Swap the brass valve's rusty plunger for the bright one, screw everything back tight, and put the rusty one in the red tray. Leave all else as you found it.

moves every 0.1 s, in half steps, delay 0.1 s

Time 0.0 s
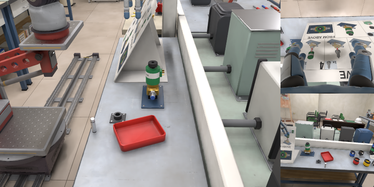C533 R495560475499600501505500600126t518426647i518574647m482574647r482426647e426453522

hold
B500495495
B500482485
B500468474
B500463469
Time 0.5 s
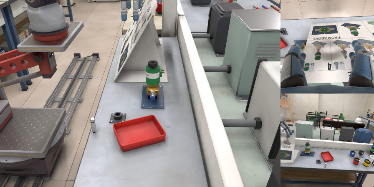C533 R493560465499600500508500600126t518426647i518574647m482574647r482426647e426453517

B501470474
B501485487
hold
hold
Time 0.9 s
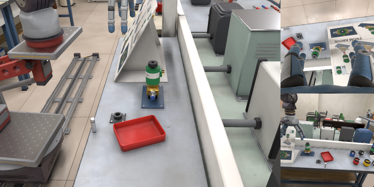C533 R487560444499600501514499599126t518426647i518574647m482574647r482426647e423453497

hold
hold
hold
R495488490500522500500t500501500i500499500m500499500r500501500
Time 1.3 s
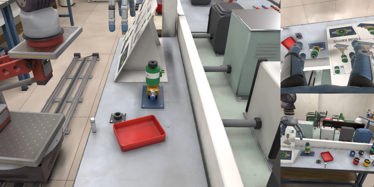C533 R487560445499600501514499599126t518426647i518574647m482574647r482426647e423453498

R492474477498548499500t500505500i500495500m500495500r500505500
R487464467498572499500t500508500i500492500m500492500r500508500
R487460461501588498500t500510500i500490500m500490500r500510500
R490460460501596498500t500510500i500490500m500490500r500510500
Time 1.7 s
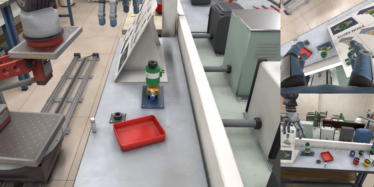C533 R485554439500600500553500585119t518432647i518567647m482567647r482433647e421453497

R494464461500600500500t500508500i500489500m500489500r500511500
R497470463500600500500t500506500i500489500m500489500r500511500
R498474465500600500500t500505500i500489500m500489500r500511500
R501478468502600501500t500506500i500489500m500489500r500511500
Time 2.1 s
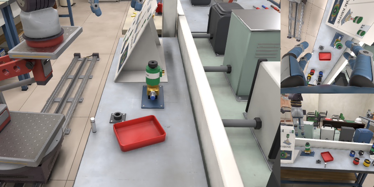C533 R484546431500600500597500526096t518443647i518554647m482554647r482446647e421453495

R505484470501598498500t500507500i500489500m500489500r500511500
R510490474501598498500t500508500i500489500m500489500r500511500
R513494477500600500500t500508500i500489500m500489500r500511500
R514502480500600500500t500508500i500488500m500488500r500512500
